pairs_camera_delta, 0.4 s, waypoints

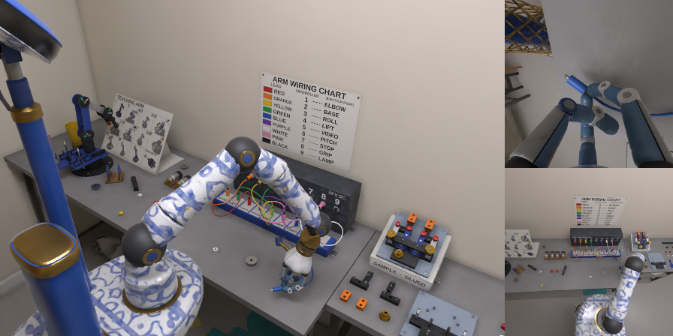R 102 378 1276, -37 84 40, 89 19 42, 14, tips 0 28 102, 8 1 143, -8 1 143. Base. Camera 1841, 1 -85 -53

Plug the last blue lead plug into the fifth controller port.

position x=-10 y=-46 z=-22 rotation rx=+0.3 ry=+1.9 rz=+1.7 grip=-14 thumb thumb_x=+0 thumb_y=+0 thumb_z=-1 index index_x=-13 index_y=+0 index_z=-6 middle middle_x=+13 middle_y=-1 middle_z=-7 | base forward=+0 left=+0 turn_left=+0.0
